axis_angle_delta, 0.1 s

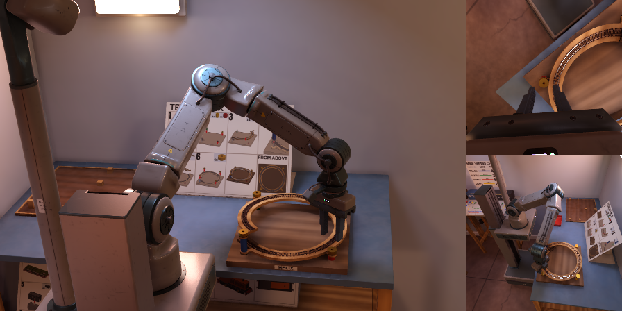R 324 -405 102, 0 1 -100, 54 84 0, 36. Base. Camera -1141 -486 1039, 88 20 -44, 20 -98 -5

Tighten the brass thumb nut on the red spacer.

position: -0.8 1.2 4.2; rotation: 0.84 0.47 0.28 0.2
base: 0.0 0.0 0.0
